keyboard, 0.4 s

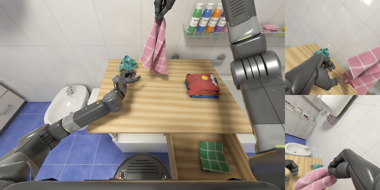R 64 143 509, -28 94 20, -77 -35 53, 0, tips 14 42 124, 22 49 125, 4 49 127, -13 47 121, -28 49 109. L -35 406 451, 78 21 59, 60 0 -80, 28, tips 15 -25 125, 21 -68 126, 4 -68 125, -12 -68 121, -27 -71 109. Base. Head 0 50. Camera 1366, 0 80 61, 100 0 0

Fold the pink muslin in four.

R> a1 s1
